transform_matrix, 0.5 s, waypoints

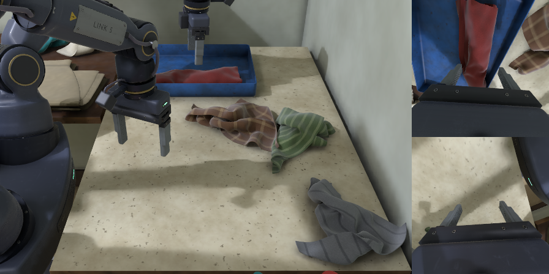R 351 -16 97, 0 0 -100, -86 51 0, 88. L 492 374 107, -5 0 -100, 11 -99 0, 86. Base. Camera 398 -712 611, 9 80 -59, 99 -11 0
right matrix: -0.513 -0.858 -0.004 0.351 -0.858 0.513 -0.005 -0.016 0.006 0.001 -1.000 0.097; gripper: 0.088
left matrix: 0.992 0.114 -0.048 0.492 0.114 -0.994 -0.003 0.374 -0.048 -0.003 -0.999 0.107; gripper: 0.086
base: 0.000 0.000 0.000

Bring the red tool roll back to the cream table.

right matrix: -0.910 -0.413 0.029 0.365 -0.412 0.911 0.026 0.126 -0.037 0.011 -0.999 0.086
left matrix: 0.998 0.064 -0.002 0.539 0.064 -0.998 -0.002 0.382 -0.002 0.002 -1.000 0.089; gripper: 0.085
